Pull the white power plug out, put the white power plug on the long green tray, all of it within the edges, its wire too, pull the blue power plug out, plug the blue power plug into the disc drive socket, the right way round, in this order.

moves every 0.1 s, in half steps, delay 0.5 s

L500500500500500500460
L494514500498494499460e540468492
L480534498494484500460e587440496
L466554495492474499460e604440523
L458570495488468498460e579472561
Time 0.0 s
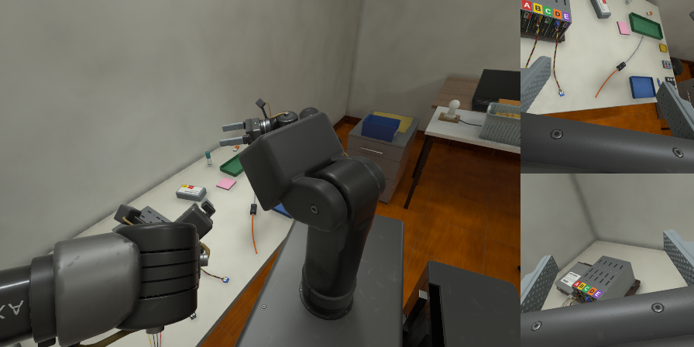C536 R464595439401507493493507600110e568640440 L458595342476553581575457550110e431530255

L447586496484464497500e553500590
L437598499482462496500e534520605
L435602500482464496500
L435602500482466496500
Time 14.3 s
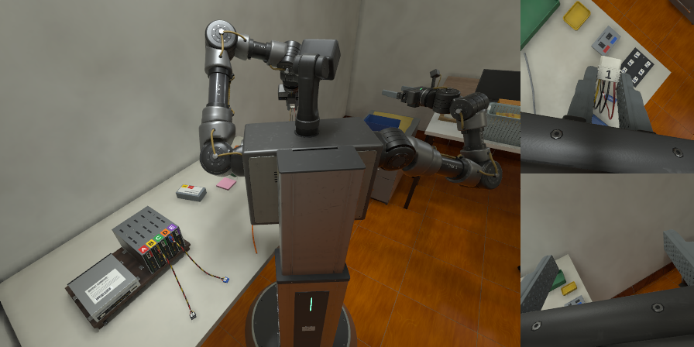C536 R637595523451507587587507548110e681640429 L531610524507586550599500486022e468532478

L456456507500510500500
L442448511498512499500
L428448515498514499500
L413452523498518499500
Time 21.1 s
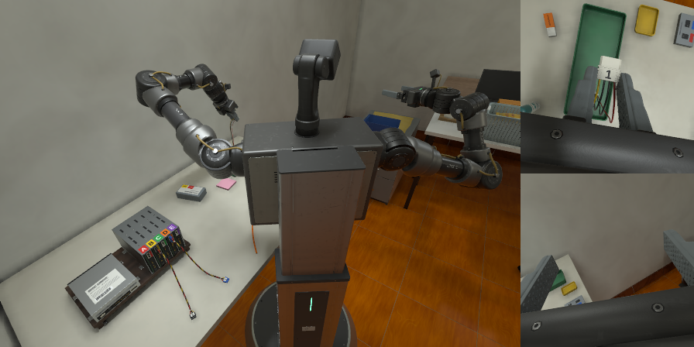C536 R636595523451507587587507548110e681640429 L462631552531586541580500439022e402564475

hold
hold
hold
hold
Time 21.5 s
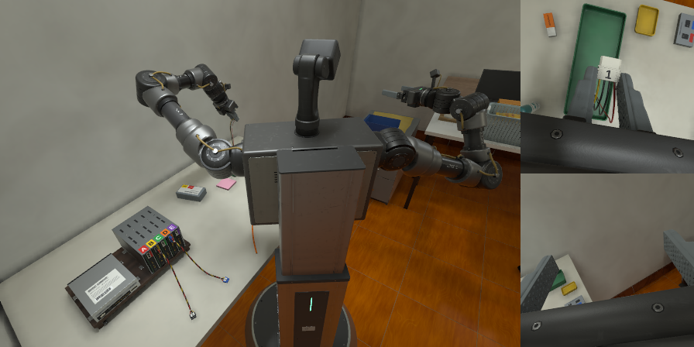C536 R636595523451507587587507548110e681640429 L462631552531586541580500439022e402564475

hold
hold
hold
hold
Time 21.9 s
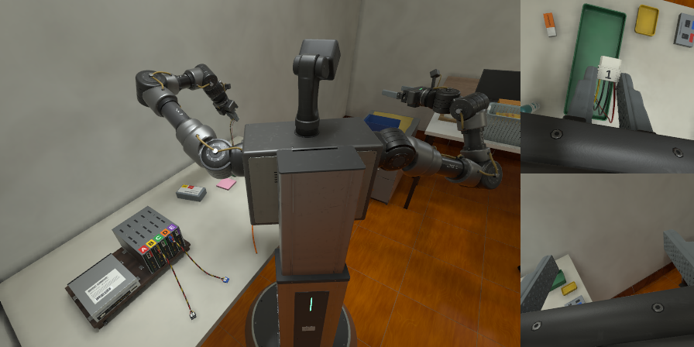C536 R636595523451507587587507548110e681640429 L462631552531586541580500439022e402564475

hold
hold
hold
hold
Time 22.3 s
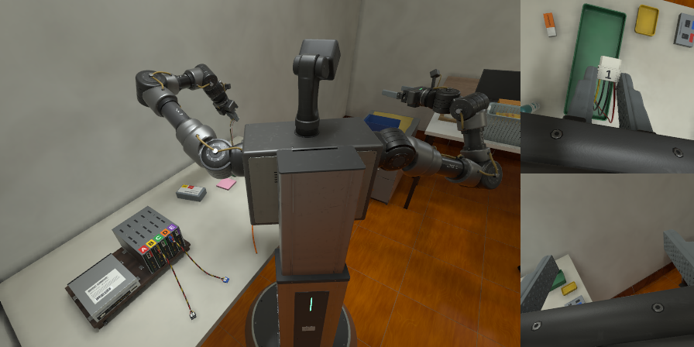C536 R636595523451507587587507548110e681640429 L462631552531586541580500439022e402564475

hold
hold
hold
hold
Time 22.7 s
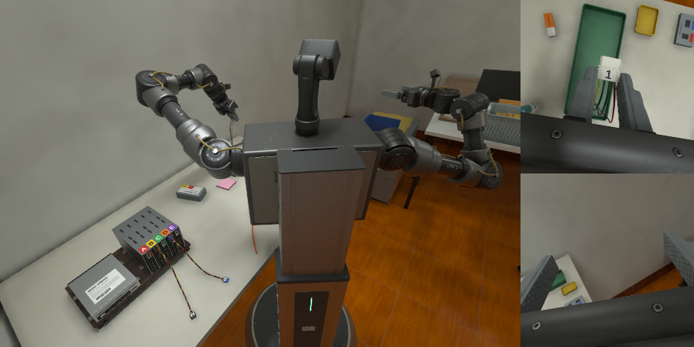C536 R636595523451507587587507548110e681640429 L462631552531586541580500439022e402564475

hold
hold
hold
hold
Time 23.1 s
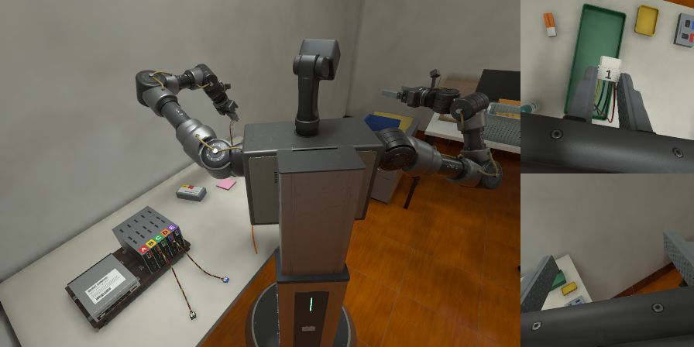C536 R636595523451507587587507548110e681640429 L462631552531586541580500439022e402564475

hold
hold
hold
hold
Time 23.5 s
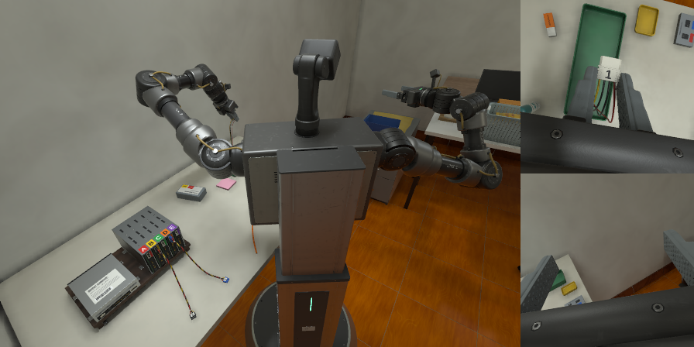C536 R636595523451507587587507548110e681640429 L462631552531586541580500439022e402564475

hold
hold
hold
hold
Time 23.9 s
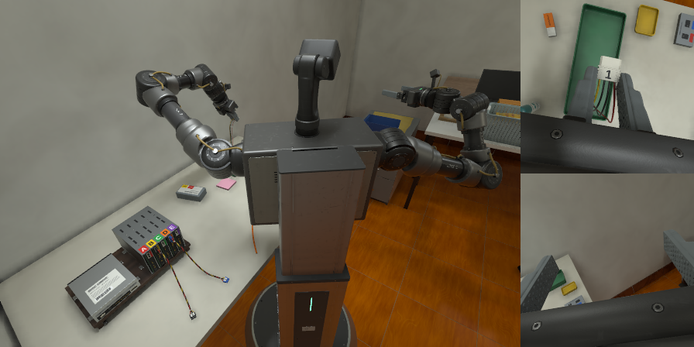C536 R636595523451507587587507548110e681640429 L462631552531586541580500439022e402564475

hold
L508516507500502500500
L519534512
L527548519500502500500
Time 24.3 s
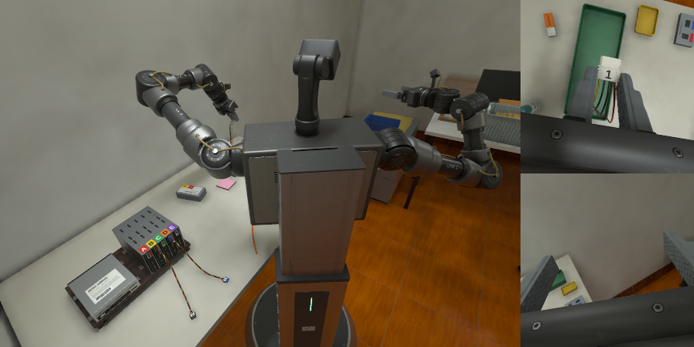C536 R636595523451507587587507548110e681640429 L462631552531586541580500439022e402564475

L529550522500502500500
L529552526
L528554530499502502500e534520538
L530558537499500502500
L530562543497500501500
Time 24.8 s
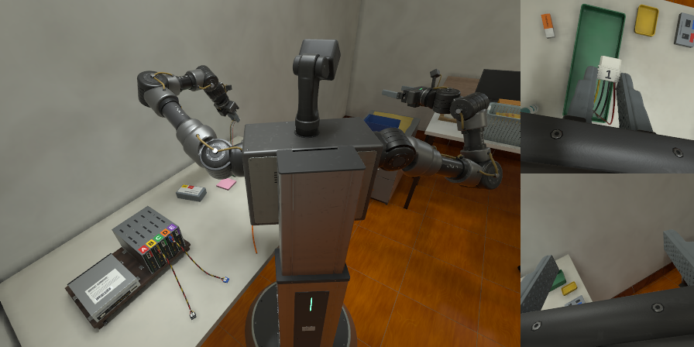C536 R636595523451507587587507548110e681640429 L463634554532586540579500439022e403566477

L531568548497498501500
L532570552497498503500
L530572550
L531572548499500504500
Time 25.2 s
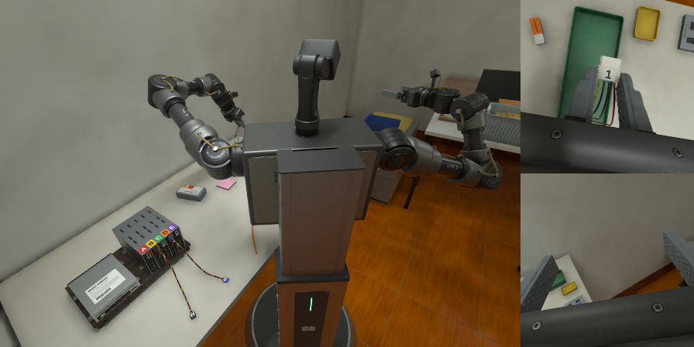C536 R636595523451507587587507548110e681640429 L469645559532586539578500438022e409571484

L530576545497500503500
L528576543
L523578539497498501500
L521576534499498504500
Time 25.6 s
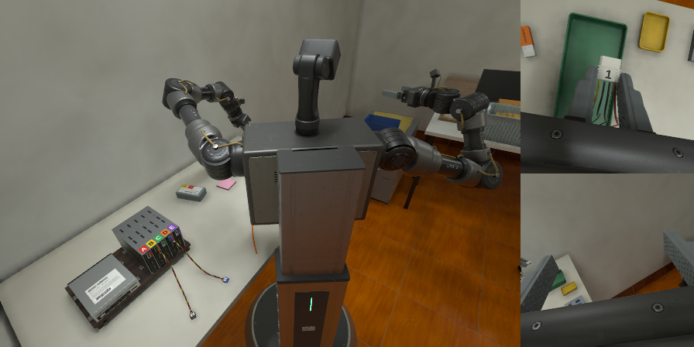C536 R636595523451507587587507548110e681640429 L475658568530588538579499438022e419578494

L517570526
L514566521499498502500
L508560515
L506554513497500501500
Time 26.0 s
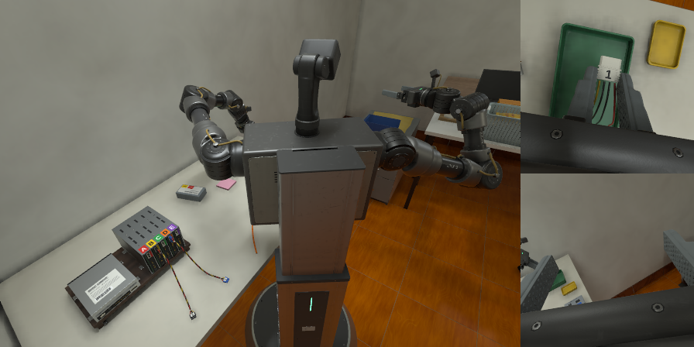C536 R637595523451507587587507548110e681640429 L481673577529589535579499438022e431588502

L504544508
L504534506
L501530503
L502528501
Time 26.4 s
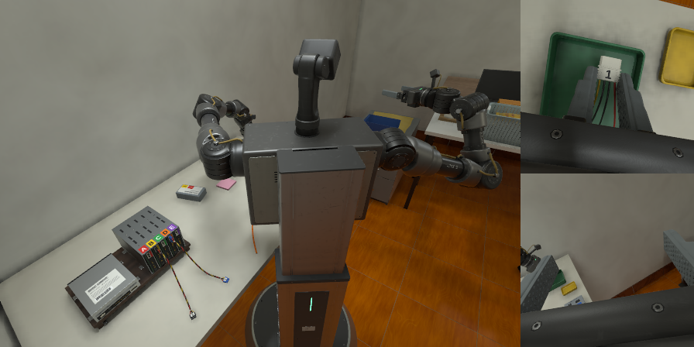C536 R637595523451507587587507548110e681640429 L484687583527590535579500439022e441599507

L500518500
L499506502
hold
hold
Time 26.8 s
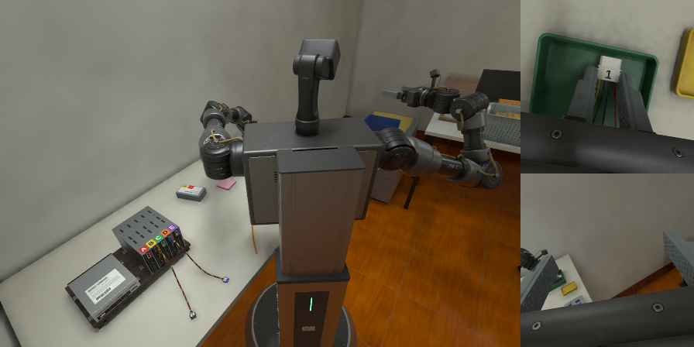C536 R637595523451507587587507548110e681640429 L485696585526591533579500439022e446607508

hold
L500500500500500500514
hold
hold
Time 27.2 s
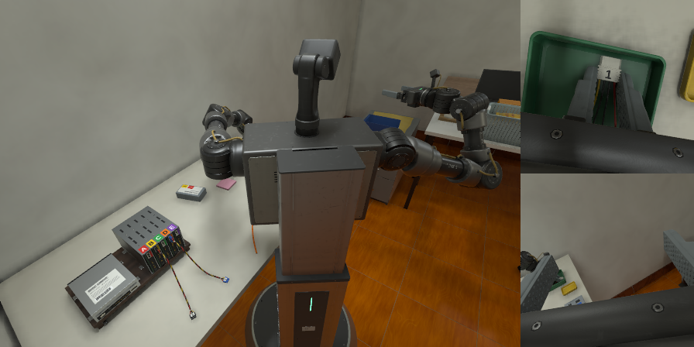C536 R636595523451507587587507548110e681640429 L486700585526590534579500439022e448610508

hold
hold
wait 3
L498486499
L500462500
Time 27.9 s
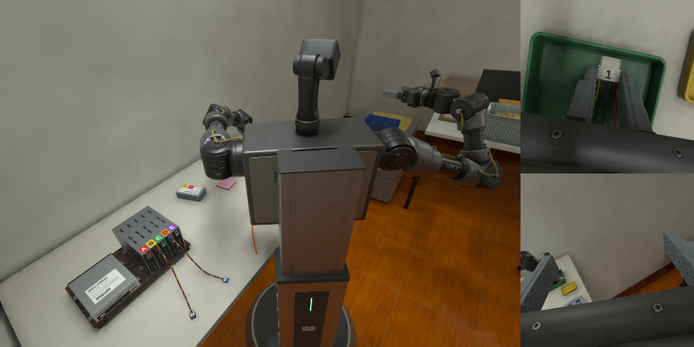C536 R636595523451507587587507548110e681640429 L486700585526590534579500439022e448610508

L500430500
L501404498
L497390495e477418493
L498386493e482416490
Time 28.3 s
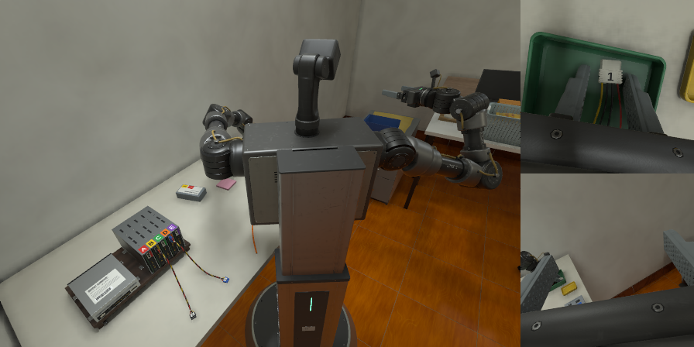C536 R636595523451507587587507548110e681640429 L486700585526590534579500439036e448610508

L495396488e480420485
L496416486
L495446488
L500474494
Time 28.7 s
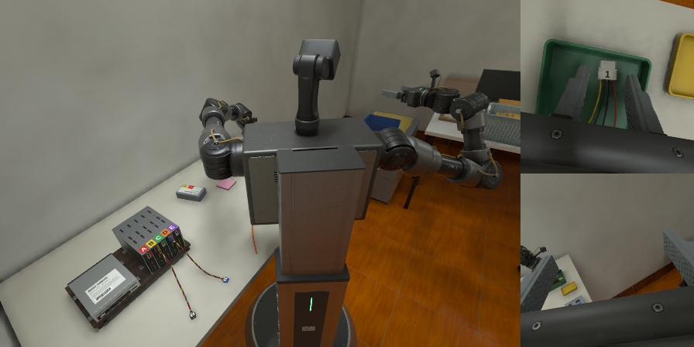C536 R636595523451507587587507548110e681640429 L486689585526590534579500439036e445601508

hold
hold
hold
L498500499
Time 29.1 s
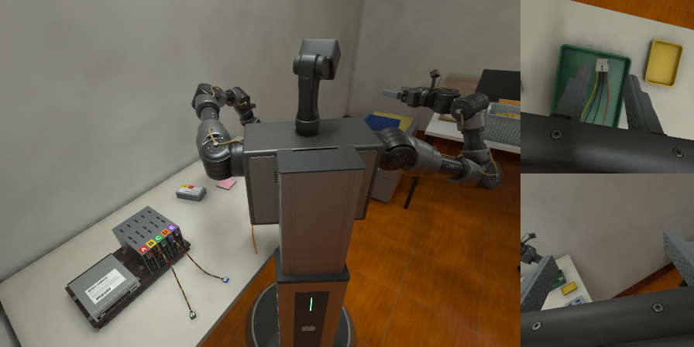C536 R637595523451507587587507548110e681640429 L485668583526590534579500439036e441586505

B500500504
B498500510
B497500518
B496500526
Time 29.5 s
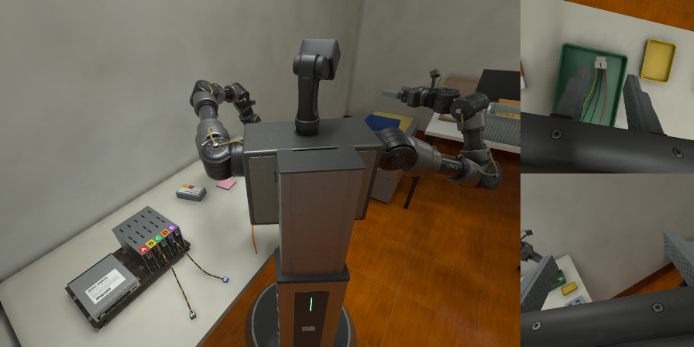C536 R636595523451507587587507548110e681640429 L485665582526590534579500439036e440584505

R496498499 B495500534
L496500499 B493500540
B492500547
R498498499 B491500554
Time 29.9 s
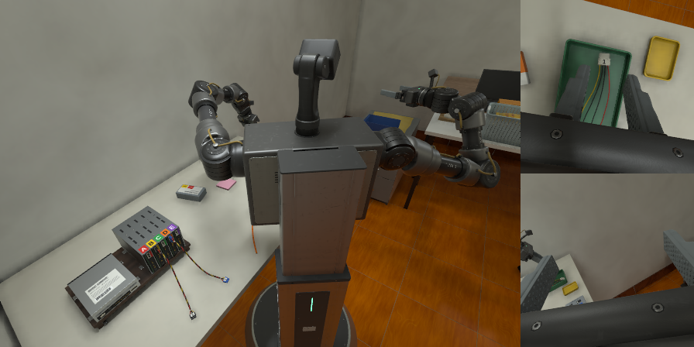C536 R635595524450507586586507550110e681640431 L482665581525591534580500440036e439584503

B490499560
L498500499 B489499565
R498500499 L498500499 B488499571
R498500499 B488499574
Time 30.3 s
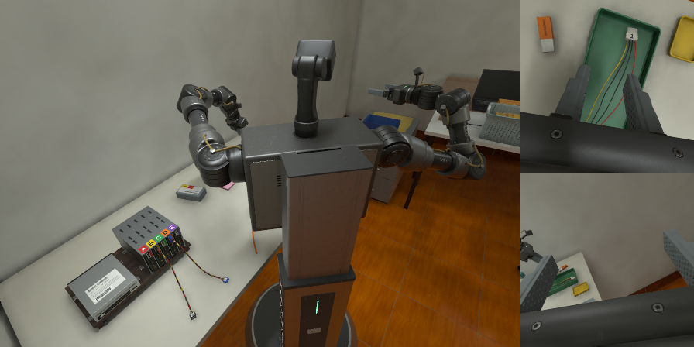C536 R621595532442507581581507558110e678640442 L464665573522591536586500448036e430584493

L499500497 B487499578
B487499582
B486499585
B486499587
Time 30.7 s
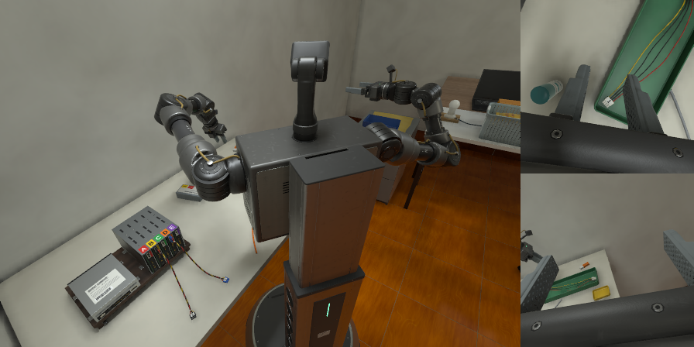C536 R597595542428507569570507571110e669640462 L434665555515591540593500464036e416583471

B485499589
B485499589
B485499588
B485499588
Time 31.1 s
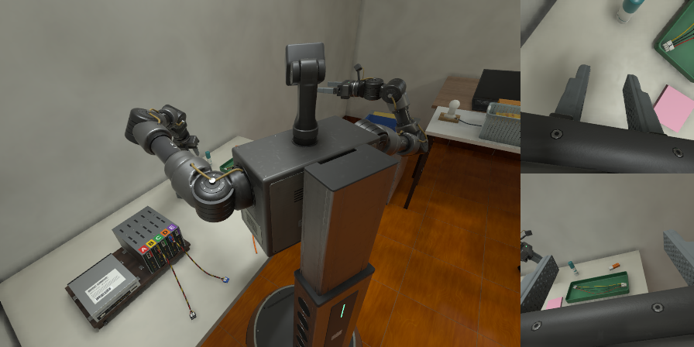C536 R563595548414507551552507585110e652640486 L402665524506591542599500486036e403584438

R500500500 B486499589
B486499586
B486499583
B487499578
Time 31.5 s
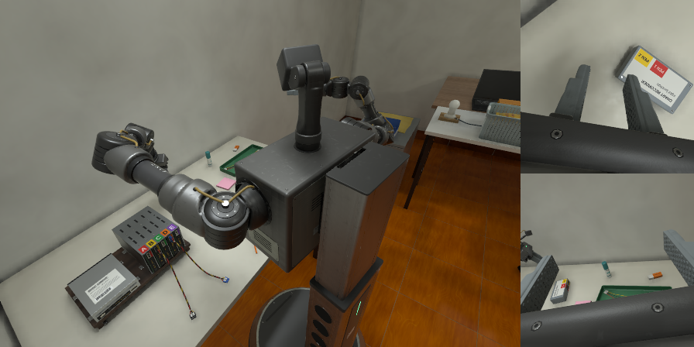C536 R526595545404507528529507595110e627640507 L376665482495590542599500511036e398584400

L502498501 B488499576
B488499572
R500500500 B489499565
B490499560
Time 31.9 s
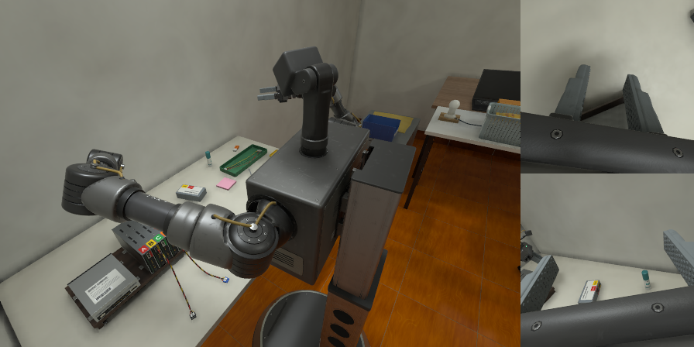C536 R490595534400507504504507600110e597640522 L361665435485590540593500536036e403584361

R504500501 B491499555
L501500503 B492499548
B493499541
L499500502 B494499533
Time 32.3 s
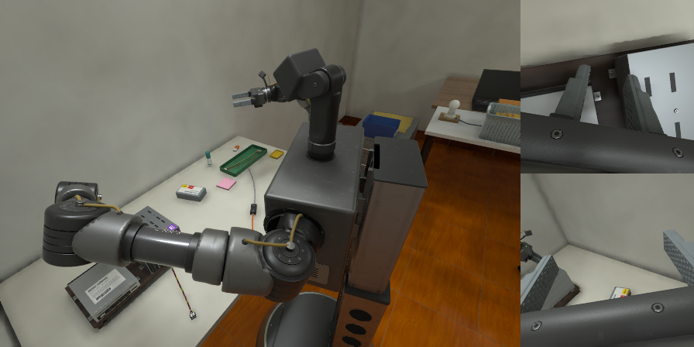C536 R463595517402507483483507598110e570640529 L358665393477590536584500555036e415584329

R501500503 L499500502 B496499527
B497499519
R501500503 L499500504 B498499511
R501500503 L499500504
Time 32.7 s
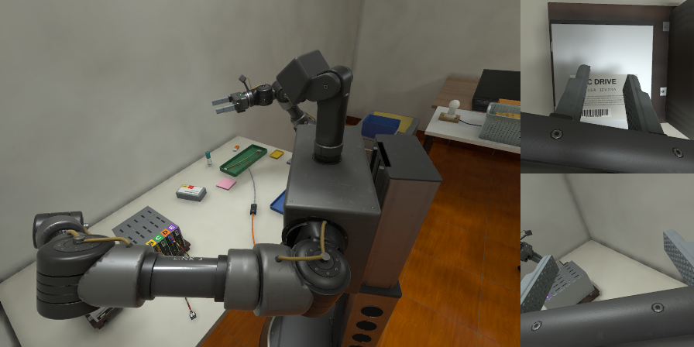C536 R448595504405507469470507595110e549640530 L360665367472590532575500566036e428584307

hold
hold
R500500500
hold
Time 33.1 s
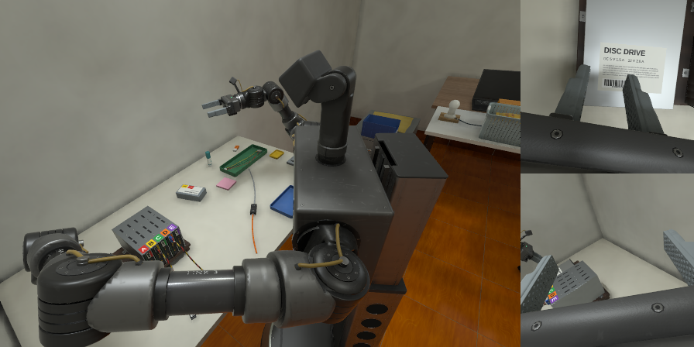C536 R440595494408507461462507592110e538640529 L364665350470590530570500572036e435584298

hold
hold
L516498509511494499504 B500500500
L532494519522488497500
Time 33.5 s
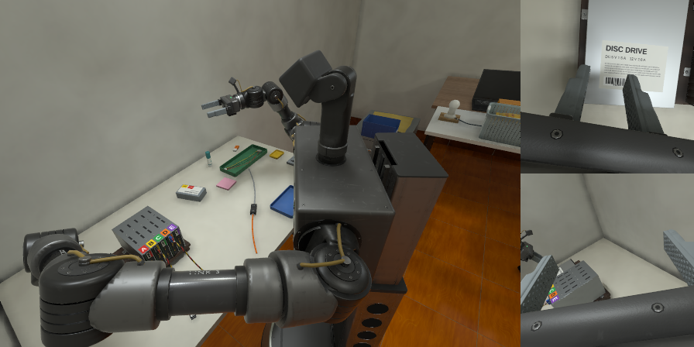C536 R440595495408507461462507592110e538640529 L364665351470590530569500572036e436584297

L543492522531482495500
L545490525535480496500
L546490527537480495500
L548490528536480493500
L548488528536480493500
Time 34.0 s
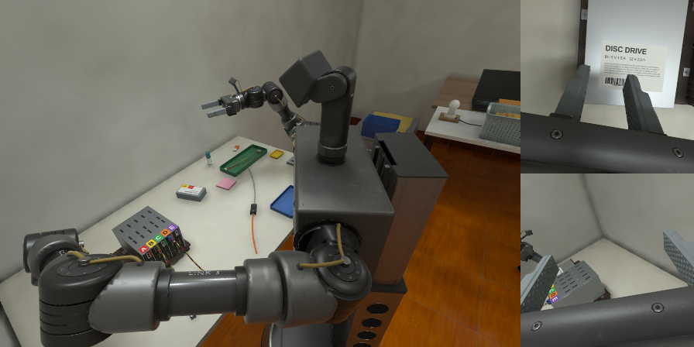C536 R440595495408507461462507592110e538640529 L365665351469590531569498573036e436584296

L548490526537480491500
L546490525537480491500
L546492525537480491500
L545492525535480490500
